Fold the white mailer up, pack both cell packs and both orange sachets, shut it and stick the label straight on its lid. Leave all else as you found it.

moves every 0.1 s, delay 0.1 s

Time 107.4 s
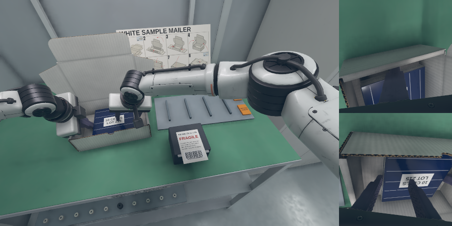C548 R452622351467588534406474476060e541541301 L417624342497591542474459588000e368539263 E500548

R506478495 L498477493
R506462491 L499462489
R506459484e514471501 L502459482
R506464480e514471499 L503464479
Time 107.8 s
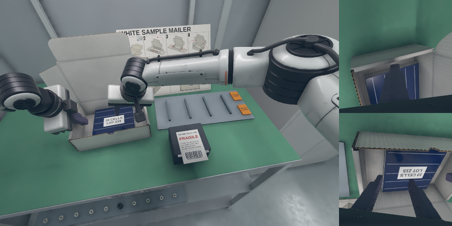C548 R455609347467588534406474476060e547532301 L416611337498591542474459587000e365535257 E500548

R504470485e512478498 L503471485
R503477492e507485498 L502478492
R501488497 L501487497
R500497499
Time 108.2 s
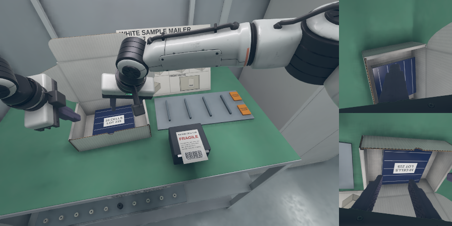C548 R456598342467588534406474476060e550525301 L417601333498591542474459587000e363533254 E500548

hold
hold
R521502507500500499500
R542503515500501498500
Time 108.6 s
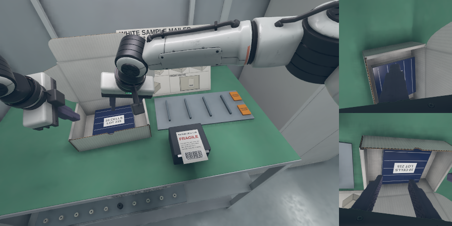C548 R460599343468588534406475476060e553525301 L417601332498591542474459587000e364533254 E500548

R550503518501501497500
R549503517501501497500e534497497
R549503517500501497500e534496495
R549504516500501497494
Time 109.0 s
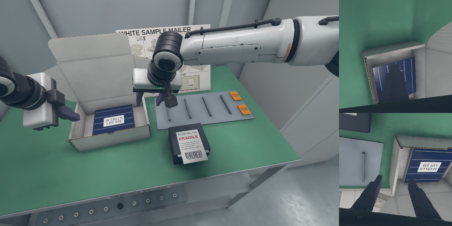C548 R481600351472589536405479477060e569524300 L417601332498591542474459587000e364533254 E500548

R550505514500501496500
R551506512500502496500
R551506510501502497500e532499489
R551507508501501497500
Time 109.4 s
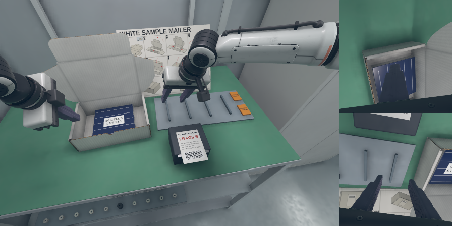C548 R501602356476590537404483479055e580525297 L417601332498591542474459588000e363533254 E500548

R550506508500501496500
R550507508500502496500
R551507508501502497500e527502485
R551507507501501497500e526502484
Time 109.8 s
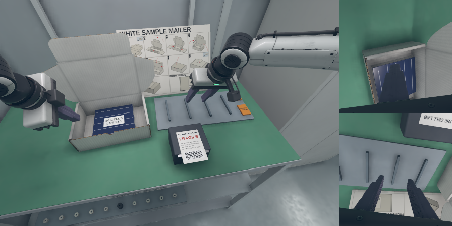C548 R523605359481591538403488481054e594526291 L417601332498591542474459588000e363533254 E500548

R551506507500501497500e523504485
R551507508500501496500e521505485
R551509508501501496500e519504485
R550510508501502497500e517505486
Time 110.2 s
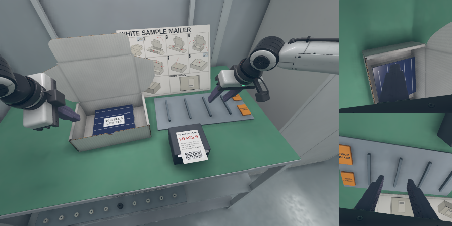C548 R546608363486591539402493482054e604528284 L417601332498591542474459587000e363533254 E500548

R549511508501502497500e515506487
R549514507500501497500e513507488
R549516507500502497500
R545515507501502497500
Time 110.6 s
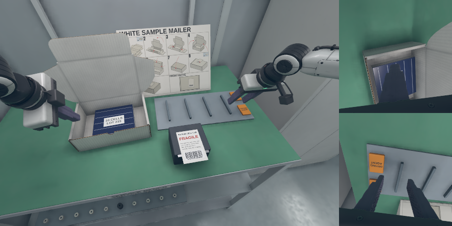C548 R571615366491591540401497485054e613531277 L417601332498591542474459588000e363533254 E500548

R527510504
R509503502
R500500500500500499500
hold
